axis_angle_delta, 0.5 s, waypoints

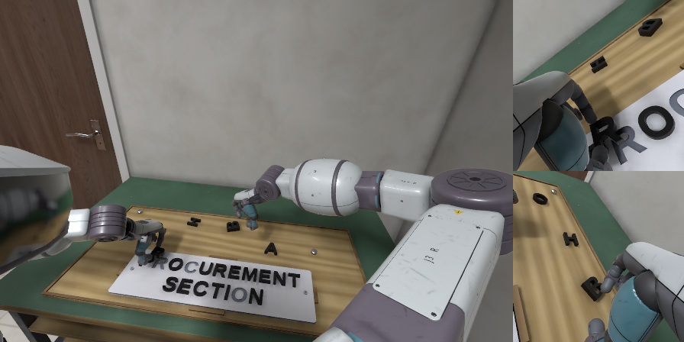R 719 -198 119, 0 0 -100, 83 56 0, 27, tips 24 25 133, 25 91 135, 9 54 93. L 629 117 47, 1 0 -100, -98 19 -1, 24, tips 24 -27 134, 25 -87 135, 9 -56 78. Base. Camera 28 -204 689, 89 -4 -46, -2 -100 5

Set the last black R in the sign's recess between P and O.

right position: 0.0 0.0 0.0; gripper: 2.8; thumb: 0.0 0.0 0.0; index: 0.0 0.0 0.0; middle: 0.0 0.0 0.0
left position: -1.8 -1.4 -1.5; rotation: 0.04 0.13 0.99 3.7; gripper: 0.8; thumb: 0.0 -0.6 -0.2; index: 0.1 0.7 -0.2; middle: 0.0 0.0 0.0
base: 0.0 0.0 0.0
